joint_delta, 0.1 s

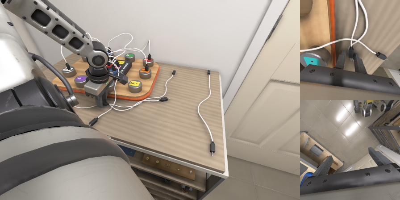R joints -6 115 28 105 -60 101 -154, 343 -381 292, 0 0 -100, 0 100 0, 110. L joints 4 127 -48 125 95 -45 140, 212 490 35, -10 15 -98, -85 -53 0, 26. Torso joints 347. Base. Head 49 44. Camera 94 62 424, 48 55 -69, 75 -66 0

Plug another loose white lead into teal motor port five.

L501503504500506494500506 B500500500 E500500
